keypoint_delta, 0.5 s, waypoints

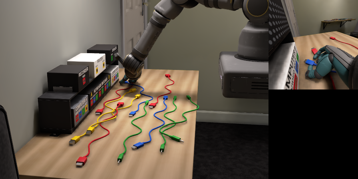R -40 402 1510, -55 67 51, 70 3 71, 15, tips 14 20 91, 14 58 91, 5 37 62. Base. Camera 1165, 0 28 96, 100 1 0

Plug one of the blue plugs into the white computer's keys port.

R500503500503501503496501497t500503500i500498501m500500500 B500500500
